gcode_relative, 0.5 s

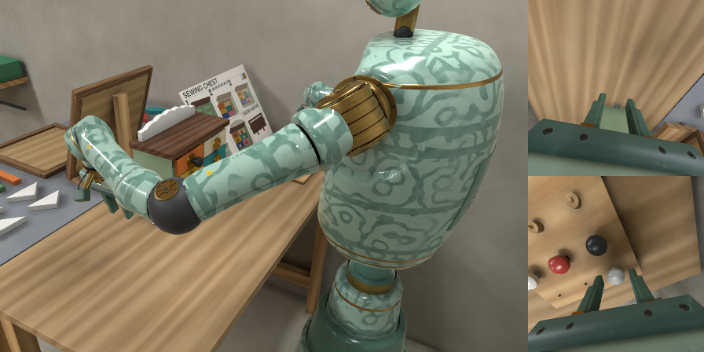R 360 -415 44, -11 2 -99, -18 -98 0, 45. L 521 337 144, 2 -26 -97, 100 8 0, 35. Base. Camera -162 887 716, 43 -76 -49, -86 -51 5

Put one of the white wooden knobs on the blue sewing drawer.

T1 G91 G1 X1.1 Y0.1 Z-8.2 A-0.3 B-0.2 C0.0 S4.7
